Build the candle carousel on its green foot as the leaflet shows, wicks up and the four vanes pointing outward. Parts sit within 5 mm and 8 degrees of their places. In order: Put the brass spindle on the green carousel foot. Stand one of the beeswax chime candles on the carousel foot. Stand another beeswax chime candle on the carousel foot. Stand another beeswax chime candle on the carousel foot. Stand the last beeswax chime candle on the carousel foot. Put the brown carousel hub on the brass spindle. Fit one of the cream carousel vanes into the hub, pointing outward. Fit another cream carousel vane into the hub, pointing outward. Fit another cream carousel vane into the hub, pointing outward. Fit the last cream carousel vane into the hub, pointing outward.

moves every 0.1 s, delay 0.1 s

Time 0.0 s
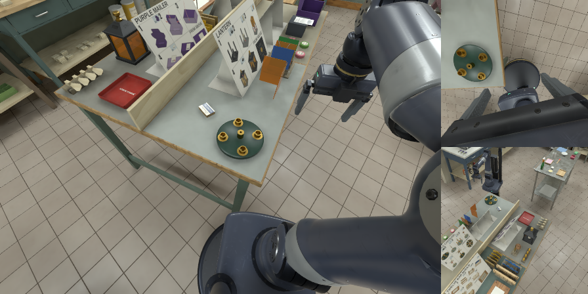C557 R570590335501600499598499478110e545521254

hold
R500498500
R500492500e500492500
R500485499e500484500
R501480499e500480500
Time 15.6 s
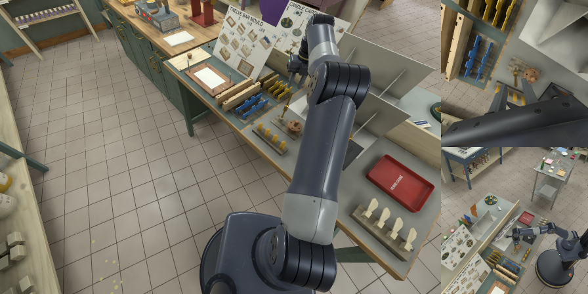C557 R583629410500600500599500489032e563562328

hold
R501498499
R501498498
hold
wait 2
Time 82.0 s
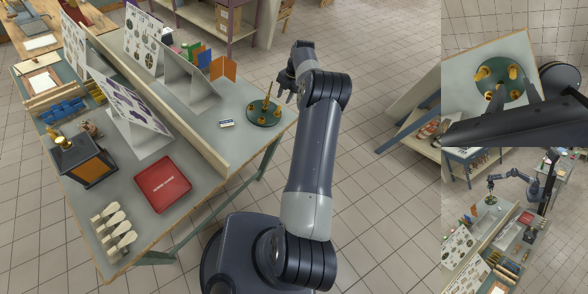C558 R578647412500600500569500427040e561564330

R496460462500471500500
R496462460500470500500
R496465462500473500500
R496469467500479500500
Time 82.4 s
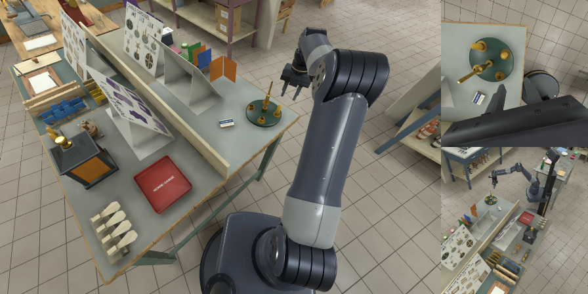C557 R576630397500600500593500463040e558545314

R497476474499487500500
R498483481499493500500
R499490489
R500495495
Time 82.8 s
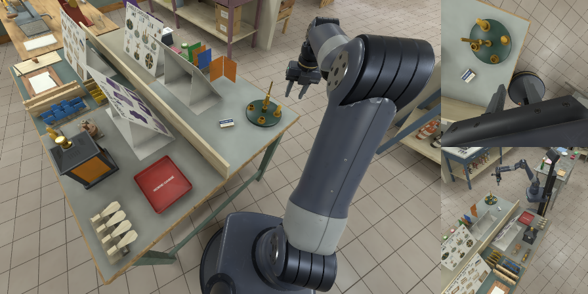C557 R575621387500600500598500479040e557538306

hold
hold
hold
B497502500
B491506500
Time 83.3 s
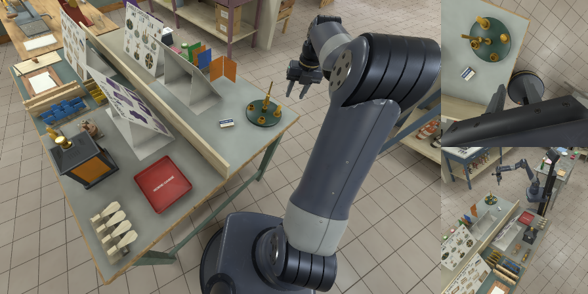C557 R574620387500600500598500479040e556538306

B483510501
B477514501
B471518501
B465522501
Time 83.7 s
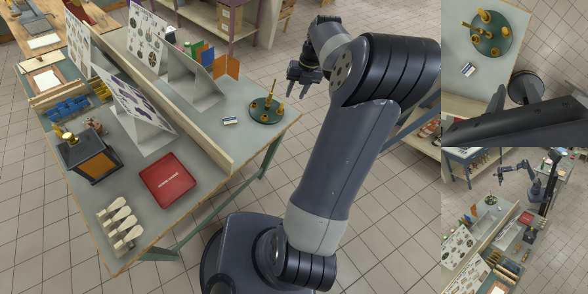C557 R574620386500600500598500479040e555538304

B461525501
B456528501
B450531501
B447532502
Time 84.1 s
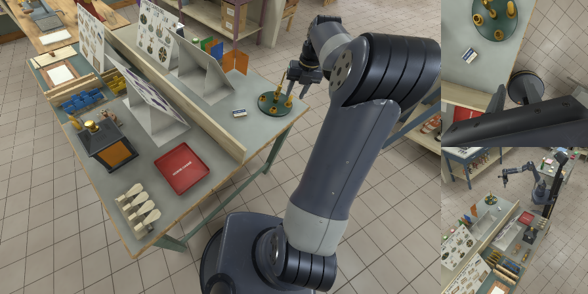C558 R574620386500600500598500479040e554538303

B445534502
B443536502
B440538502
B439538502
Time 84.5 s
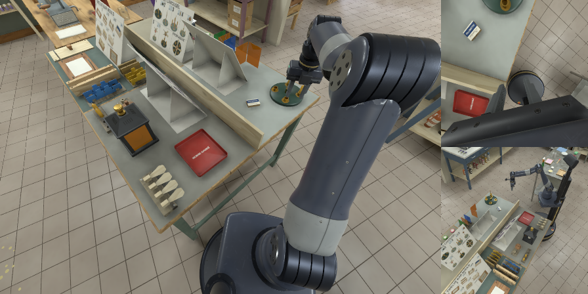C558 R574620386500600500598500479040e554538303

B441537502
B442536502
B443535502
B445534501
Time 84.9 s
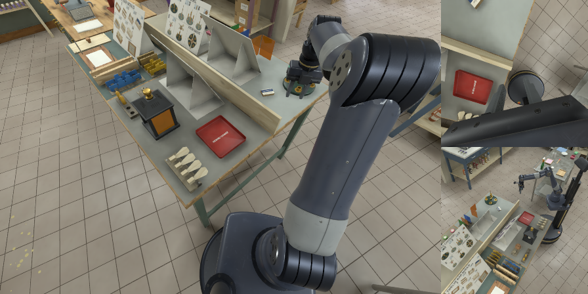C557 R574620387500600500598500479040e554538303

B449532501
B452530502
B456527502
B462524501
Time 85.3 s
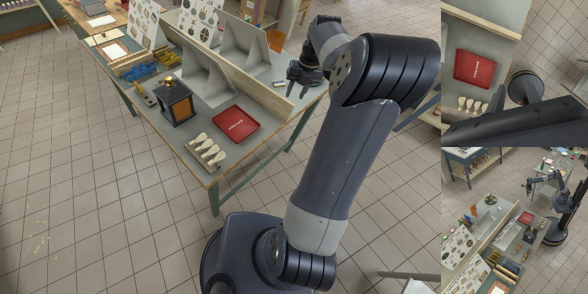C557 R575620387500600500598500479040e555538304

B468520501
B474516501
B480512500
B486509500
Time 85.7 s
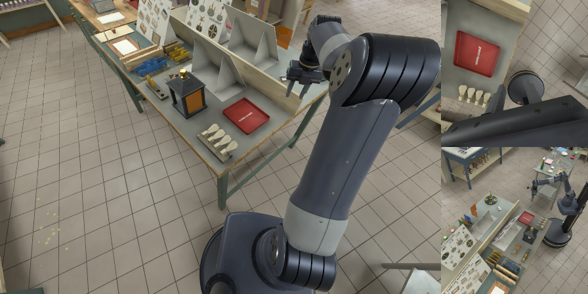C557 R575620387500600500598500479040e556538306

B493505500
B498504501
B500511502
B499522504
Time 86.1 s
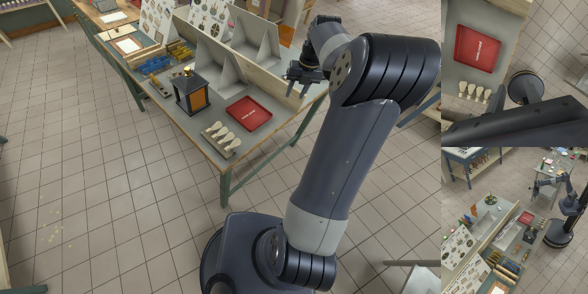C557 R574620387500600500598500479040e555538306

B498533505
B498543507
B497551508
B497556509
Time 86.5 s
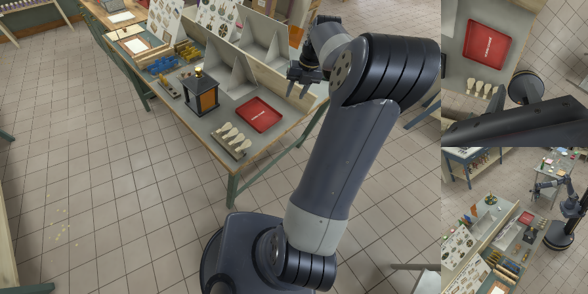C557 R574620387500600500598500479040e553538307

B497561510
B496566511
B496566511
B496563510
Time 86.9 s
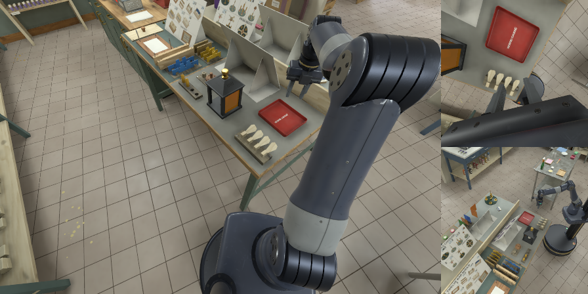C557 R575620387500600500598500479040e554538307

B497562510
B497557509
B497549508
B497542507
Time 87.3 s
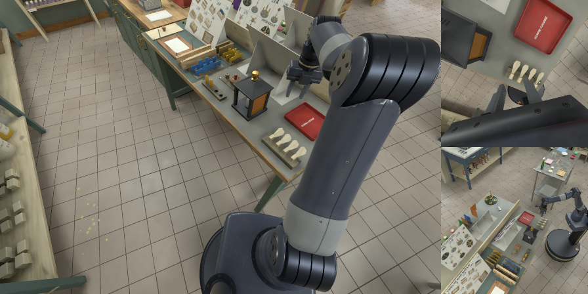C557 R575620387500600500598500479040e555538306

B498532505
B499523503
B500511502
B503505503
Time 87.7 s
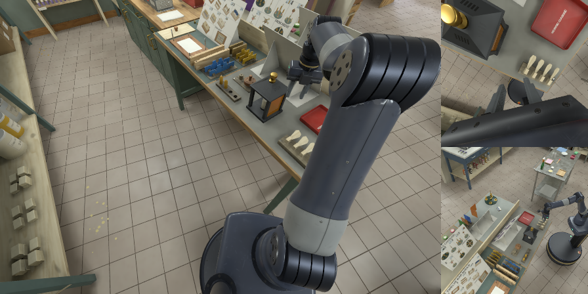C557 R575620386500600500598500479040e557538306

B512508508
B523516516
B533524523
B539530528
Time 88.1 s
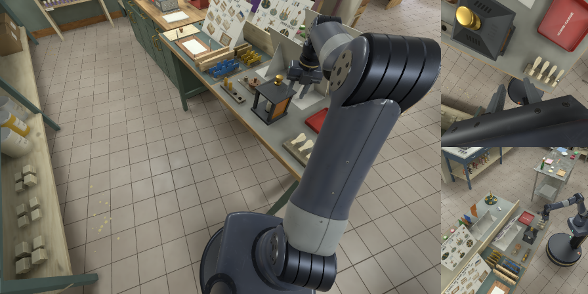C557 R574620387500600500598500479040e555538309

B544534532
B547537535
B547536534
B543533532
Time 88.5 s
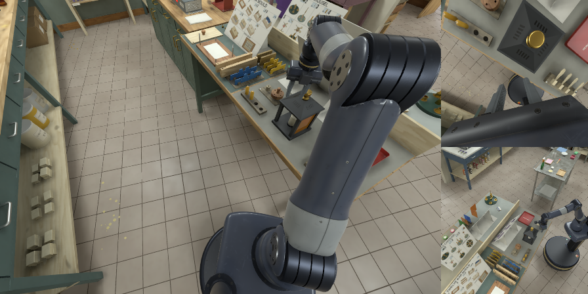C558 R574620387500600500598500479040e555538309

B538528528
B529521521
B520515514
B508506506
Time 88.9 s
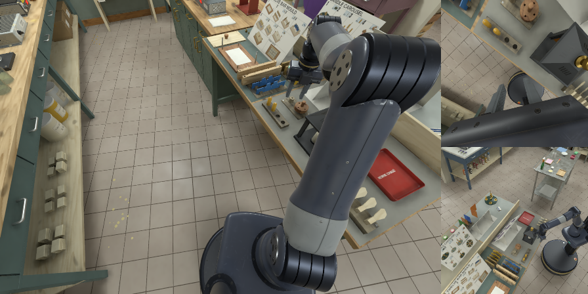C558 R575620386500600499598500479040e556538306

hold
hold
hold
hold
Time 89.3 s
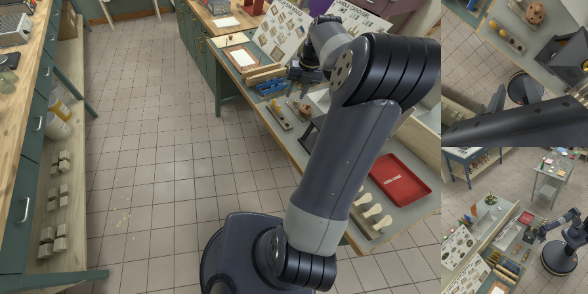C557 R575620387500600500598500479040e557538306

R502502508
R503506517
R504519528
R505531534
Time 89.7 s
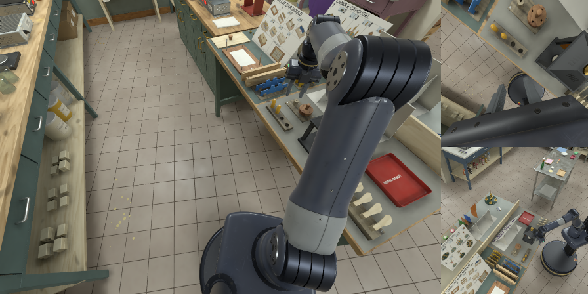C557 R575622392500600500598500479040e558544313

R505538536
R505539536501499500500
R505540534
R505540531
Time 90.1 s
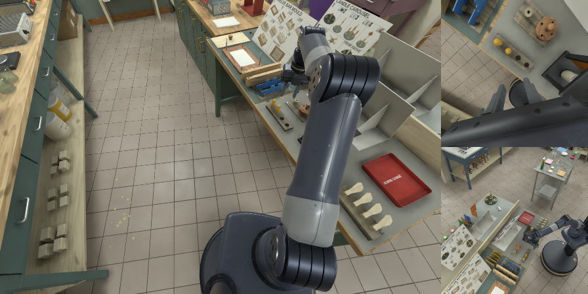C557 R577639408500600499598500480040e561562329

R504538525
R503533518
R502524511
R501517505
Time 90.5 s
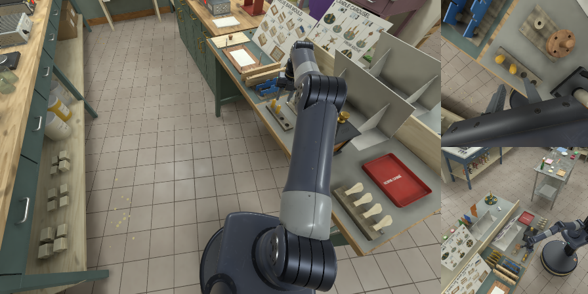C558 R579656418500600499598500480040e562578337

R500508501
hold
hold
hold
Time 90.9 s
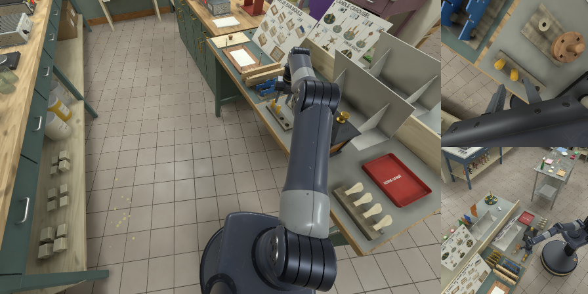C557 R579659419500600500598500480040e562580338

R501508501
R502518503
R502524503
R501525501
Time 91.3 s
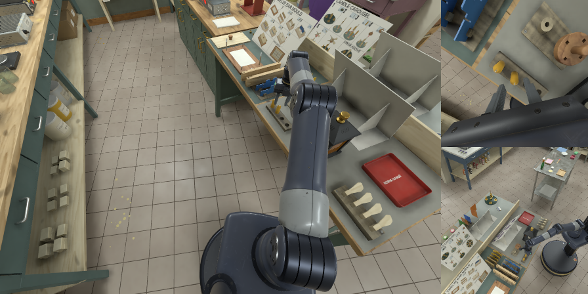C557 R579666420500600500598500480040e563585339

R500520499
R500513499
R500506498
hold
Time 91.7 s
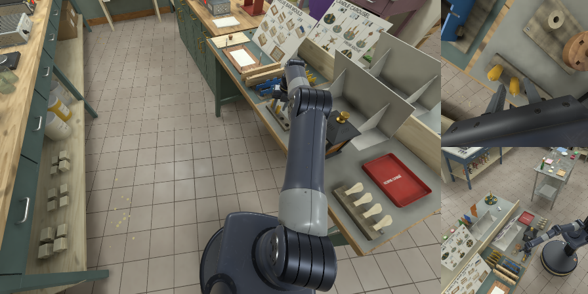C558 R579673420500600500598500480040e563588340

hold
R500499499500500500475
hold
hold
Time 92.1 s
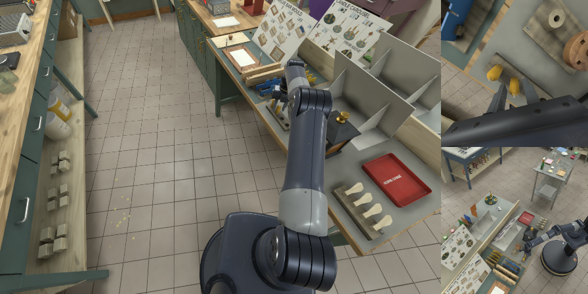C557 R579672420500600500598500480027e563588340

hold
hold
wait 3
R501495499
R501490499
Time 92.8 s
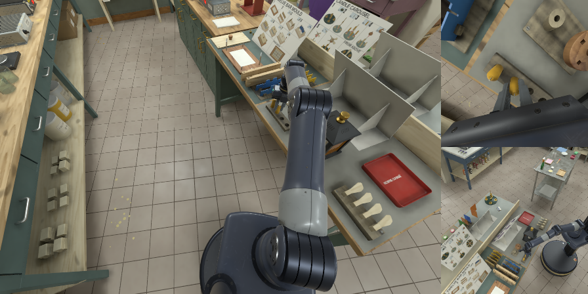C557 R579672420500600500598500480019e563587340

R500485499
R500483499
R500479499
R500476497500499500500
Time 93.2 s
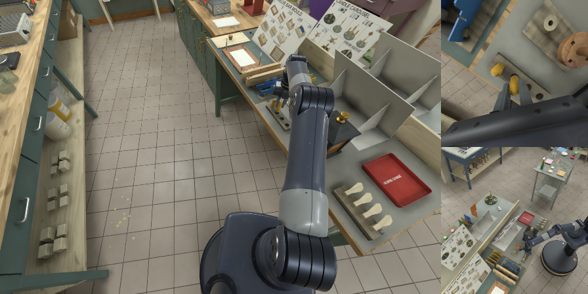C557 R579665420500600500598500480019e563584339

R498473488500497500500
R497471477500495500500
R495468464500491500500
R494469455500488500500
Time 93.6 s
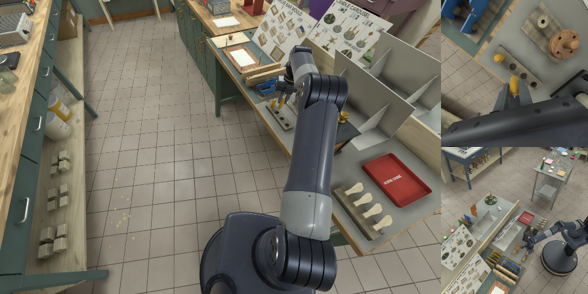C558 R578652411500600500599500489019e561566331

R493471452500486500500
R492473450499486500500
R492473449499486500500
R493474451499487500500
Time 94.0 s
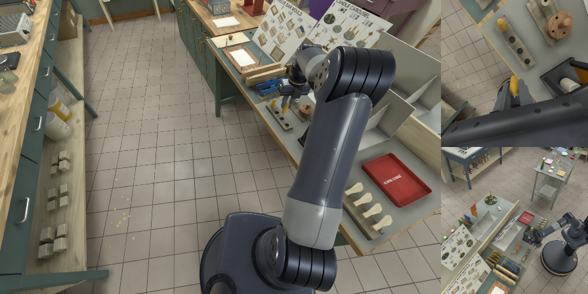C557 R574640390500600501600500510019e558545314

R494476455499489500500
R495481463500492500500
R496486473
R497491482
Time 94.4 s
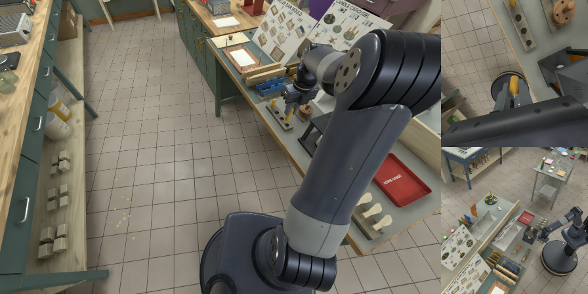C557 R572631374500600501598500522019e555534299

R499495491
hold
hold
hold
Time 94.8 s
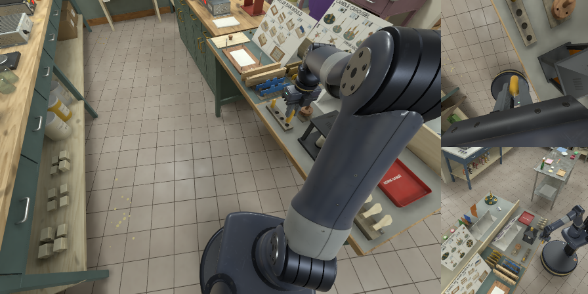C557 R572630372500600500598500522019e555533297

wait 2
B497498500
B490493498
B480486494
B469479492
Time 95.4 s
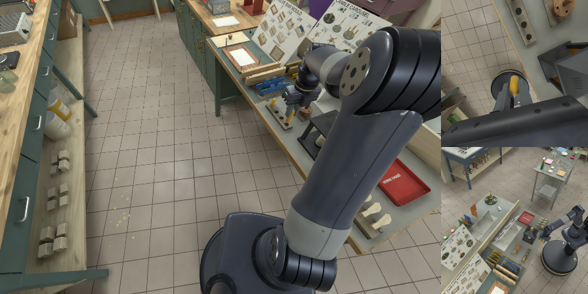C558 R572630372500600500598500522019e556532295

B460472490
B455469488
B450466487
B449465487
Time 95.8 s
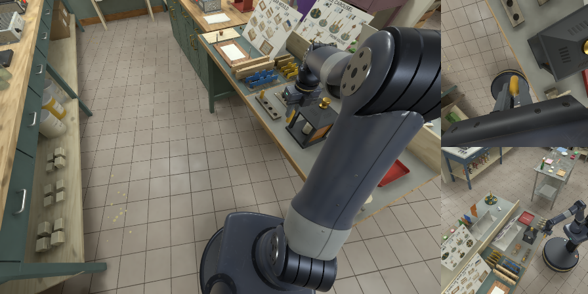C557 R572630372500600500598500522019e556533294

B450466487
B455469488
B461473490
B469478492
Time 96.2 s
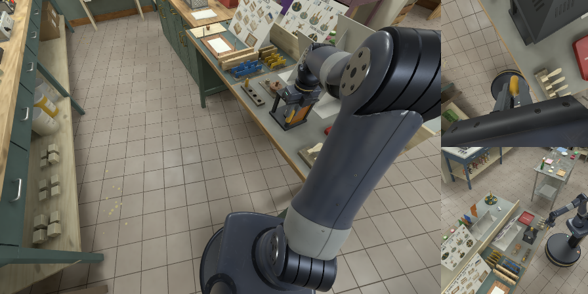C557 R571630372500600500598500522019e556533296

B478485494
B490493497
B498495499
B501488500
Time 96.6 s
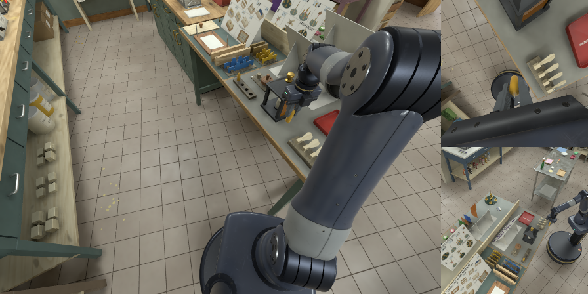C557 R572630372500600501598500522019e555533298

B500477500
B499466500
R502499498500500501500 B499456500
B500448500
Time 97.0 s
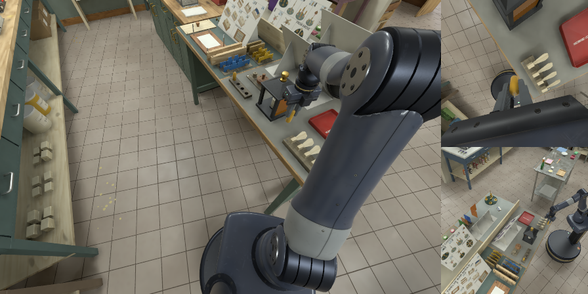C557 R572630372500600500598500522019e558533297

B500441500
B499439500
B499435500
B499434500
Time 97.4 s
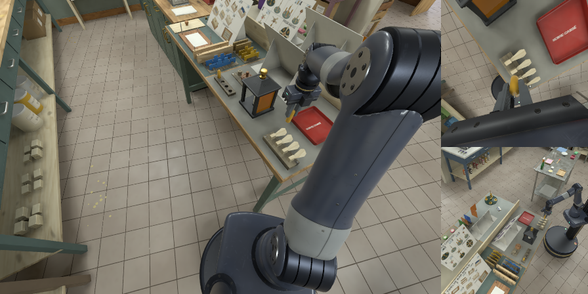C557 R572630372500600500598500522019e559533297

B499437499
B499440499
B499445500
B500452500
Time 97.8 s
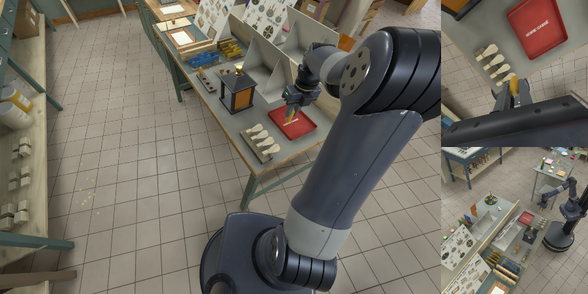C557 R571630372500600500598500522019e558533297

B500460500
B499469500
B499480500
B500492500
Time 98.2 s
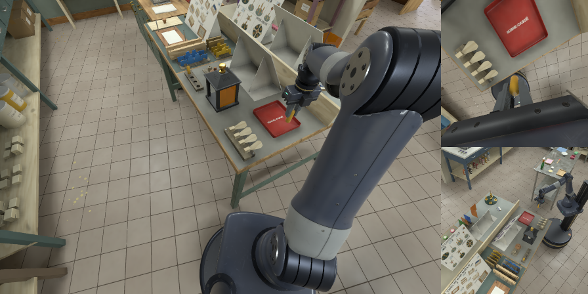C557 R571630372499600500598501522019e555533297

B503496500
B507494500
B513487500
B519481500
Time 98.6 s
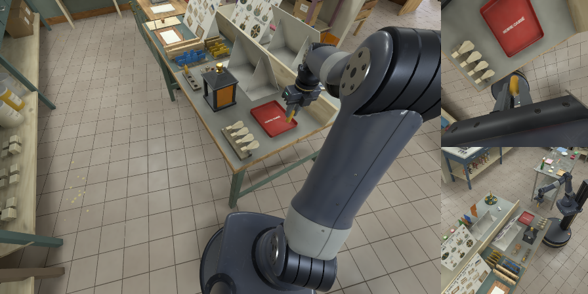C557 R572630372500600500598500522019e557533298

B524476500
B528472499
B533466499
B537462500
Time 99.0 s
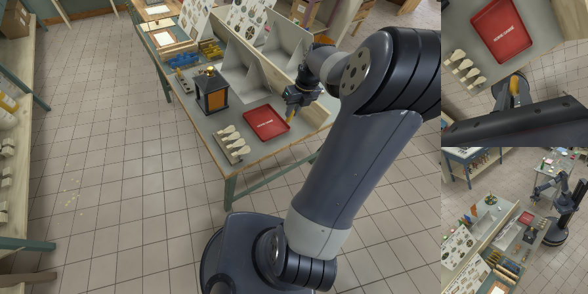C557 R572630372500600500598500522019e558533299

B540458500
B542456499
B546453499
B547453500
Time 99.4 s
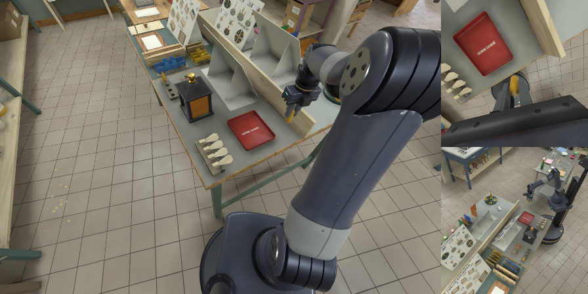C557 R571630372500600500598500522019e558533299

B549450500
B549449500
B548451499
B549451499
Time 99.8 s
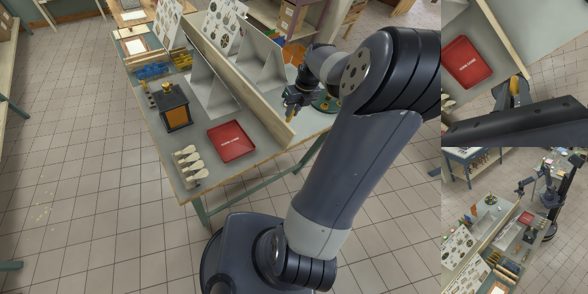C557 R571630372500600500598500522019e559533300

B546453499
B545454500
B541457500
B537461500
